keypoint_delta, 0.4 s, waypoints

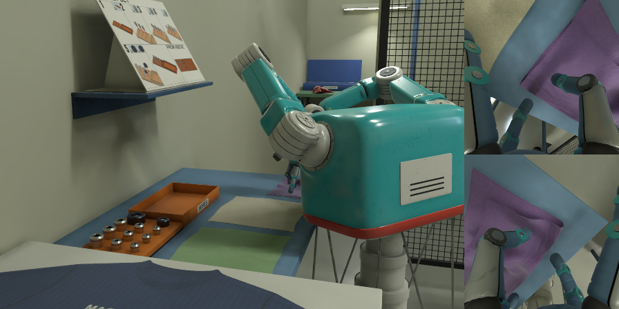R 289 450 1710, 0 100 0, 87 0 -49, 37, tips 0 -25 123, 96 0 109, 0 25 123, -92 0 112. L 225 451 1531, 0 100 -1, -87 1 49, 37, tips 0 25 123, 92 0 112, 0 -25 123, -94 0 111. Base. Camera 488, 0 22 98, 100 1 0

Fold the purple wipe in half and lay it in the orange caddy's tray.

R479487509504500499496500503t500500500i500500499m500500500r496500496 L478487508504500499496500503t500500500i504500496m500500500r498500498 B500500500
